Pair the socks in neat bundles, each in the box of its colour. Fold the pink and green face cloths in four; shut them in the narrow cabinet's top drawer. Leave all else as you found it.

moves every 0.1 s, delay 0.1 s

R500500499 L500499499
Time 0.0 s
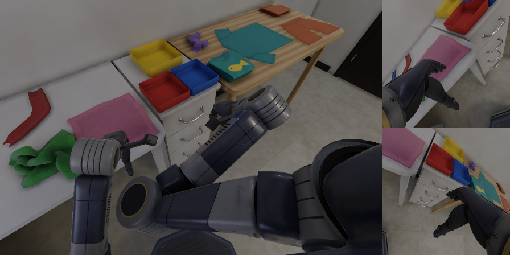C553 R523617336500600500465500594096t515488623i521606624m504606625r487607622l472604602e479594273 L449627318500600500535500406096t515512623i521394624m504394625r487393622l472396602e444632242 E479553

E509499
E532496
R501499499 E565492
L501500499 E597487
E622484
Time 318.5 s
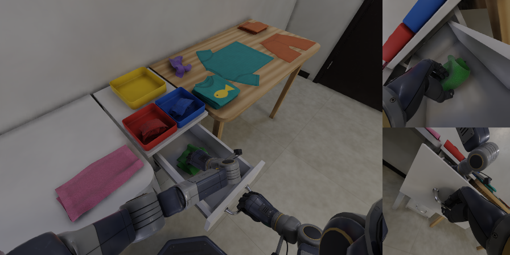C552 R548683297475593528437462568000t517546622i521554625m507546623r488554621l472563609e538622209 L508685345487598514566519428038t515479624i521426626m504426625r487427622l473425609e469620277 E494552

Rm500495497 Li500507499m500505500r500505500l500504500
L499504497t500497500i501504500m500505500r500505500l500504500
Rl501499500 Lt500497500i501500500m500505500r500505500l500505500
Rl500499500 Lt500497500m500505500r500505500l500505500
Lt500496500m500501500r500506500l500505500
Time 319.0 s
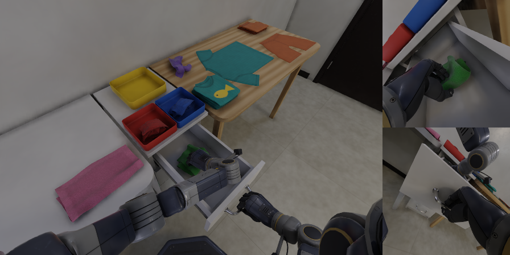C552 R548683297474593528438462568000t517546622i521554625m505546623r488554621l474563609e538622209 L509685346487598514566519427032t515476624i521429626m504430626r487433622l473431609e469620277 E494552

Lt500496500r500506500l500505500
Lt500496500r500506500l500505500
Lt500496500r500507499l500505500
Lt500495500m500501500r500507499l500505500
Rt505526486l499498500 Lt500495500r500507499l500505500
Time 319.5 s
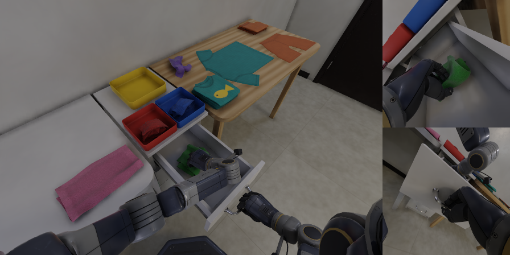C552 R548683297474593528438462568000t517546622i521554625m505546623r488554621l473563609e538622209 L509685345487598514566519427029t515472624i521428625m504429625r487440622l473439609e469620277 E494552

Lt500495500r501506500l500505500
Lt500494500m500501500r501506500l500505500
Lt500494500r501507499l500505500
Lt500493499r500507499l500506500
Rl500497499 Lt501492499
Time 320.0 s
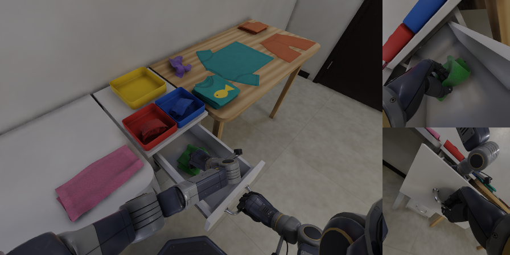C552 R548683297474593528438462568000t516546622i521554625m505546623r488554621l472563609e538622209 L509685345487598514566519427025t514468625i521427625m504429625r487448623l472447609e469620277 E494552

Lt501496499r500499500l499500500
Lt502485495i500507499m500504499r501484499l500482500
Lt504473489i500514497m500508498
L498505498499500499500t505467483i499519495m500511497
Rt505526486 Lt504474486m500510497
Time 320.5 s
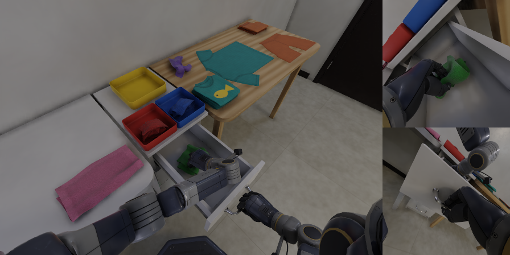C552 R548683297474593528438462568000t516546622i521554625m505546623r488554621l473563609e538622209 L509685345487598514566519427012t515456622i521429625m504430625r488440621l472437610e469620277 E494552

Rl499498500
Rt504526486 L498504498
hold
Rl500497500
Rm500494496
hold
Rl500496499 L498503498
Rm499495497 L497499498
L497493498
Rm500494496r500499500 L497484500i500517495e491501503
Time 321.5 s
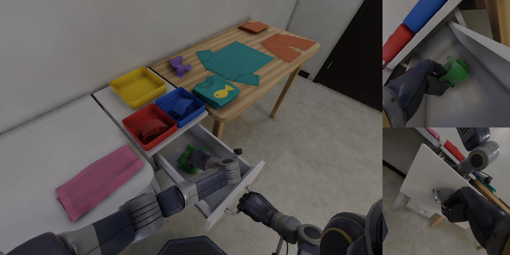C552 R547683297474593528437462568000t516546622i521554625m505546623r488554621l472562609e538622209 L508685345488598514566518427007t514452621i520430625m504430625r488435622l472433610e468620277 E494552

Rm502491494l499497500 L496477502
Rt506526486r500497499l502497499 L496474503
L496474503
Rm501493496 L495475504
Rl500498500 L493475505
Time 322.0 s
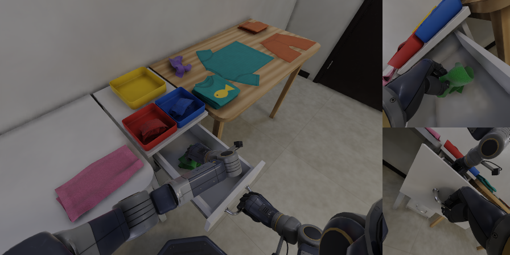C552 R547683296474593528437462568000t516546622i521554625m504545622r488553621l473562609e538621208 L507673346488598513566517427006t514452621i521431625m504430625r488434622l472433610e464621278 E494552

Rm500495497l500499500 L493475506
Rm499499499 L493475506
Rm499497498l500498500 L492476507
Rm501493496 L492477507
L493479506
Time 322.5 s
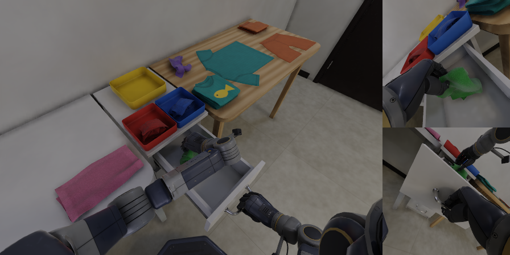C552 R548683296474593528438462568000t516546622i521554625m504546623r488553621l473563610e538621208 L503660350488598513566517427006t514452621i521431625m504430625r488434622l472433610e462620280 E494552

Rl500497499 L494483505
L495487504
L496490503
hold
hold
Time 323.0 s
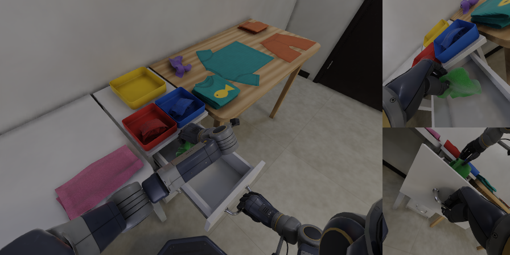C552 R547683296474593528437462568000t516546622i521554625m504545623r488553621l472563609e538621208 L501651353488598513566517427006t514452621i521431625m504430625r488434622l472433610e461619282 E494552

hold
L499499499
hold
hold
hold
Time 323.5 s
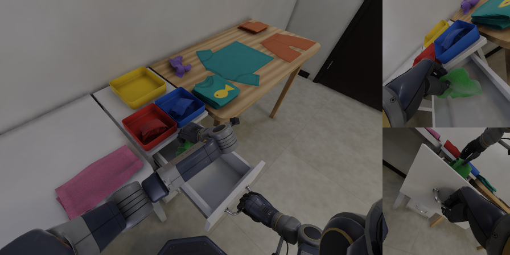C552 R547683296474593528437462568000t516546622i521554625m504545623r488553621l472563609e538621208 L500651353488598513566518427006t514452621i521431625m504430625r488434622l472433610e461619282 E494552

hold
hold
hold
hold
hold
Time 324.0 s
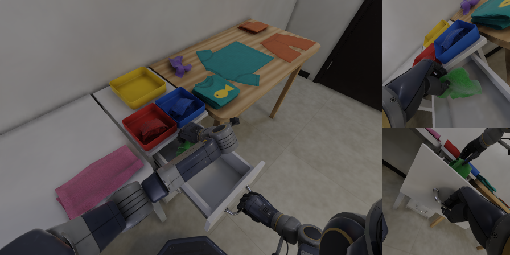C552 R547683296474593528437462568000t516546622i521554625m504545623r488553621l472563609e538621208 L500651353488598513566518427006t514452621i521431625m504430625r488434622l472433610e461619282 E494552

hold
Rt504526486i499480491m501494496l499498500
hold
Rm500495497
Ri500481491m499498498l500497499
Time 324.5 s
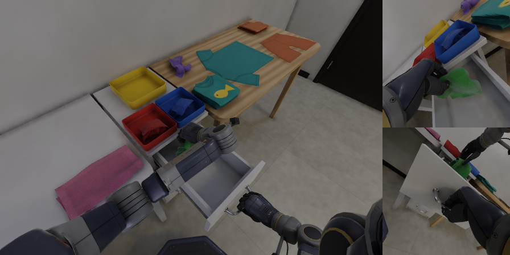C552 R548683296474593528437462568000t516546622i519554625m505545623r488553621l472563610e538621208 L500651353488598513566518427006t514452621i521431625m504430625r488434622l472433610e461619282 E494552

Rm500496498
Ri500480491m501493496
Ri499480490m501494496
Rm500496497 L499500499
Ri500481491m499498499 L496503500500499500500
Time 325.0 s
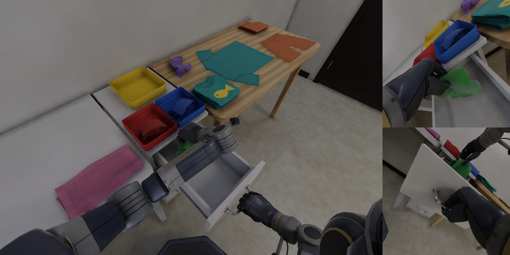C552 R548683296474593528437462568000t516546622i520554625m506545623r488553621l472562609e538621208 L500651353488598513566518427006t514452621i521431625m504430625r488434622l472433610e461619282 E494552

Rt503527485i500480491m499496498r501497499l502497500 L493507501500498500500
Rt505527485i500481491m500495497l501497500 L494511501500497500500
L496514500500496500500
Ri499479490r500498499 L502513495500496500500
Ri496477489 L509512489500496500500
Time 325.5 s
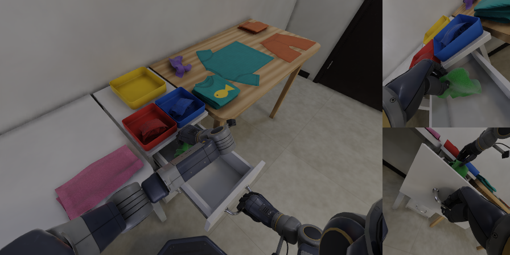C552 R548683297475593528437462568000t517546622i523553625m505545623r488552621l473562610e538621208 L498656354487598512569517430006t514452621i521431625m504430625r488434622l472433610e461619282 E494552

Ri497478489 L512511487
Ri499479490 L512510487501498499500
Rl499497499 L511510487500498499500
Ri500480491 L511510488
Ri501481491 L511510488
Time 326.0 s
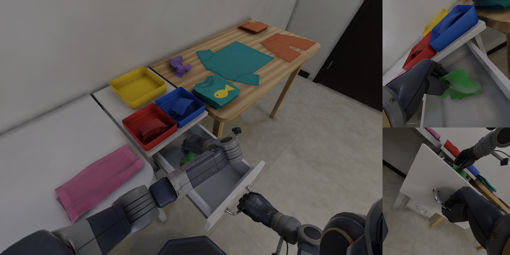C552 R547683296474593528437462568000t516546622i519554625m505545623r488552621l472562610e538621208 L504663348487599511573517434006t513452621i521431625m504430625r488434622l472433610e465619280 E494552

L511511488
Rl501497500 L510510490
Rt504527485i503482492 L508509492
Ri503480491l499497500 L506507493
Rl498496499 L503504494
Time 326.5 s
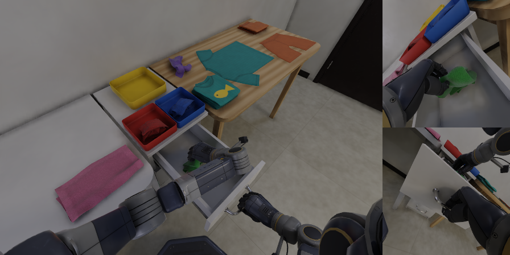C552 R547683296474593528437462568000t516546622i516555625m505545623r488552621l472562610e538621208 L510669343487599511573517434006t513452621i521431625m504430625r488434622l472433610e469619278 E494552

L501502497
Rl499495499 L500500498
hold
Rl500495499
hold
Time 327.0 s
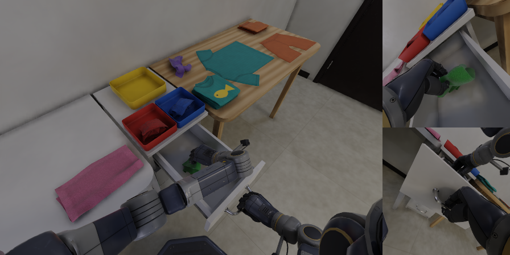C552 R547683297474593528437462568000t516546622i520554625m505545623r488552621l471562610e538621208 L511670341487599511573517434006t513452621i521431625m504430625r488434622l472433610e470619278 E494552

L500494498
L501488497499500498500
Rr500499500 L503483495497500497500
L505479492496501496500
Rm499496498l500495499 L507477490497502496500
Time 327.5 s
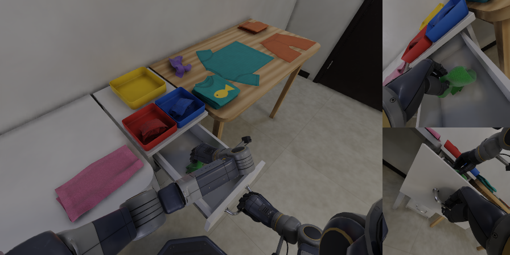C552 R547683296474593528437462568000t516546622i520554625m505545623r488553621l472562610e538621208 L513665340490599508573513433006t514452621i521431625m504430625r488434622l472433610e470619278 E494552

Rr500498499 L508480489497502497500e499498504
Rr500497499 L509483489497502497500
Rm501496497 L509486490498502497500
Rl501495499 L507490491498501498500
L505493492498501499500
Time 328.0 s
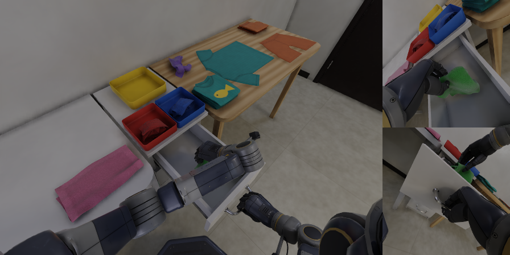C552 R547683296474593528437462568000t516546622i520554625m504545623r488552621l472562610e538621208 L518656334497600504571505430006t514452621i521432625m504430625r488434622l472433610e470618279 E494552

L503496495
Rl500496499
Rm500496498
hold
Rt505527485
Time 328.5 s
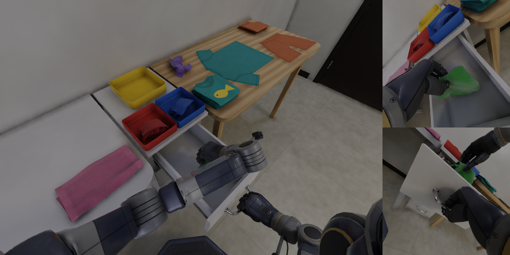C552 R547683297474593528437462568000t516546622i520554625m505545623r488552621l472562610e538621208 L519654333497600502571504429006t514452621i521432625m504430625r488434622l472433610e470618279 E494552

hold
hold
hold
Rr501497499
hold
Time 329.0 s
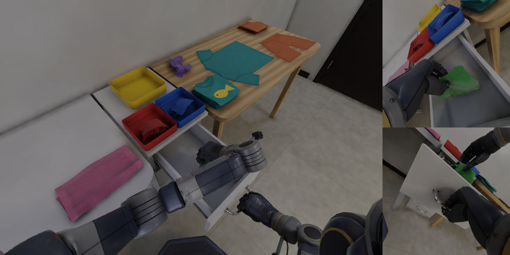C552 R547683296474593528437462568000t516546622i520554625m505545623r488552621l472562610e538621208 L519654333497600502571504429006t514452621i521432625m504430625r488434622l472433610e470618279 E494552

hold
hold
Rr500498499
hold
hold
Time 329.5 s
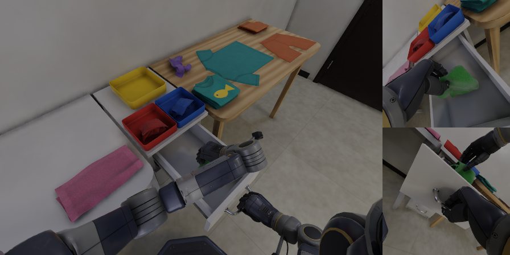C552 R547683297474593528437462568000t516546622i520554625m505545623r488552621l472562610e538621208 L519654333497600502571504429006t514452621i521432625m504430625r488434622l472433610e470618279 E494552

hold
hold
hold
hold
hold
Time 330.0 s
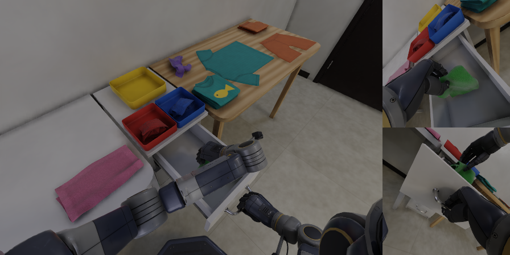C552 R547683296474593528437462568000t516546622i520554625m505545623r488552621l472562610e538621208 L519654333497600502571504429006t514452621i521432625m504430625r488434622l472433610e470618279 E494552

Rr500497499
hold
hold
hold
hold
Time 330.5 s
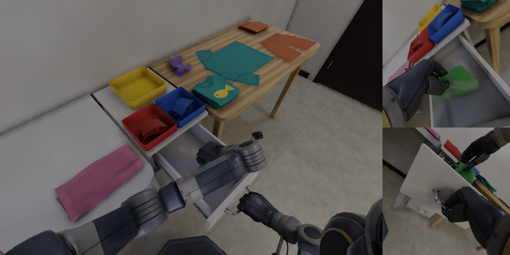C552 R547683296474593528437462568000t516546622i520554625m505545623r488552621l472562610e538621208 L519654333497600502571504429006t514452621i521432625m504430625r488434622l472433610e470618279 E494552

Rt506527485
hold
Rr501496499
hold
hold
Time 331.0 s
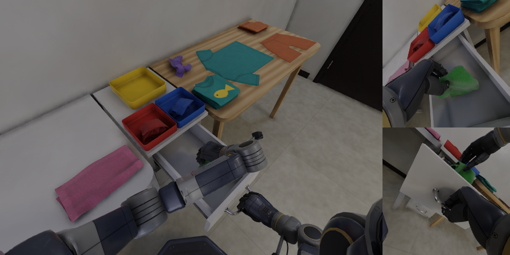C552 R547683297474593528437462568000t516546622i520554625m505545623r488552622l472562610e538621208 L519654333497600502571504429006t514452621i521432625m504430625r488434622l472433610e470618279 E494552

hold
hold
hold
hold
Rm500495497
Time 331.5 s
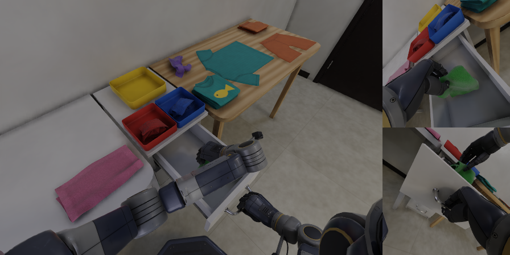C552 R547683297474593528437462568000t516546622i520554625m505545623r488551622l472562610e538621208 L519654333497600502571504429006t514452621i521432625m504430625r488434622l472433610e470618279 E494552

hold
L498500500500500499500
Rm501494497r500496498 L496503502
Rm501494496 L493506506499500498500
L490509509498500498500
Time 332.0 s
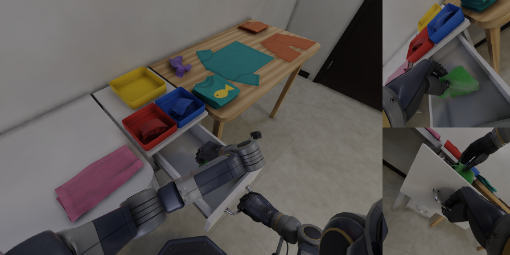C552 R547683297474593528437462568000t516546622i520554625m504545623r488551621l472562610e538621208 L518655334498600502571503429006t514452621i521432625m504430625r488434622l472433610e470618279 E494552

L488510511498500498500
L488511511498500498500
Rr501496498l500496499 L488511511498500498500
L488511511499500498500
L487511511499500498500r500501500
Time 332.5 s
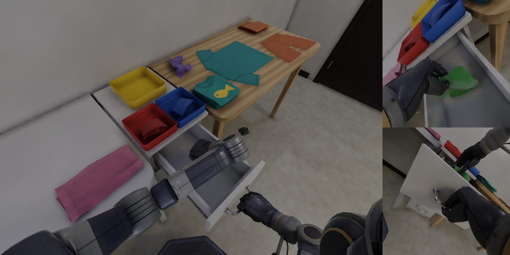C552 R547683296474593528437462568000t516546622i520554625m504544622r488551621l472562609e538621208 L513662340501600498571497429006t514452621i521432625m504430625r488434622l472433610e466619279 E494552

L488511511
L489510510
L491509509500500499500
L492507507
L494505505
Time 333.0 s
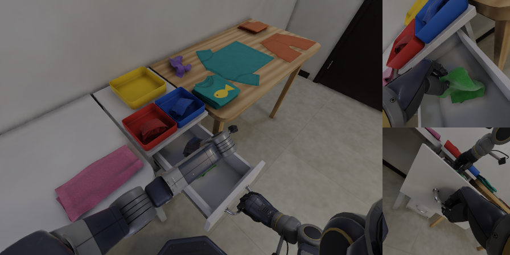C552 R547683296474593528437462568000t516546622i520554625m504544622r488551621l472562609e538622208 L507668346503600497571495429006t514453621i521432624m504430625r488434622l472433610e463620279 E494552

L496503502
hold
L499499499
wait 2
L498502501
L495506504499500499500
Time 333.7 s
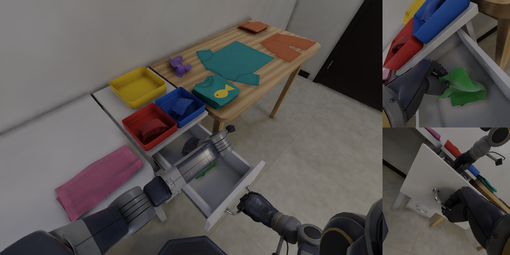C552 R547683296474593528437462568000t516546622i520554625m504544622r488551621l472562609e538622208 L506669348503600497571495429006t514453621i521432624m504430625r488434622l472433610e462620280 E494552

L492510507
L491513508499500499500
L490514509
L490513510499500499500
L489512510
